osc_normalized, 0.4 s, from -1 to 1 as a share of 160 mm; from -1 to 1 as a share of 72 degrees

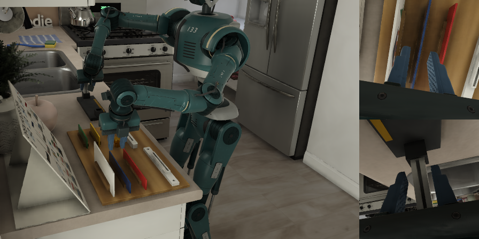R 469 -272 72, 0 -66 -75, 100 0 0, 34. L 546 411 122, -1 -35 -94, -100 2 1, 26. Base. Camera 880 1464 696, -42 -81 -40, -90 44 6

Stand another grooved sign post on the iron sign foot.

[-0.048, 0.378, 0.143, 0.138, -0.001, 0.001, 0.38, 0.000, 0.000, 0.000, 0.000, 0.000, 0.000, 0.53, 0.000, 0.000, 0.000]
